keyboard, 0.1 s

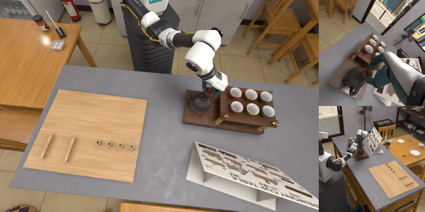R 237 551 328, 0 100 0, 100 0 -9, 30, tips 15 24 124, 24 69 126, 6 69 125, -10 40 63, -22 40 55. Base. Camera 791, 2 91 40, 100 -3 0

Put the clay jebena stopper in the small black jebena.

> r1 ring 1 -1 0 little 0 -1 1
